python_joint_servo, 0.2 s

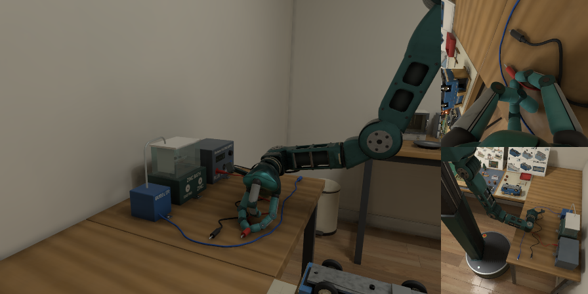R joints 16 11 68 86 -91 78, 465 115 15, 17 70 -69, -16 -67 -73, 16, tips 0 29 104, 9 5 150, -8 5 150. Torso joints 703. Base. Camera 373 749 354, 24 -94 -23, -97 -25 -1
arm.servo_j([0.276, 0.185, 1.190, 1.504, -1.596, 1.370])
arm.gripper.move(0.016)
arm.move_thumb(0.000, 0.029, 0.104)
arm.move_index(0.009, 0.005, 0.150)
arm.move_middle(-0.008, 0.005, 0.150)
torso.move(0.703)
base.move(0.000, 0.000, 0.000)

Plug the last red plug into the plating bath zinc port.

arm.servo_j([0.275, 0.181, 1.208, 1.503, -1.596, 1.386])
arm.gripper.move(0.002)
arm.move_index(0.001, 0.001, 0.145)
arm.move_middle(-0.001, 0.001, 0.146)
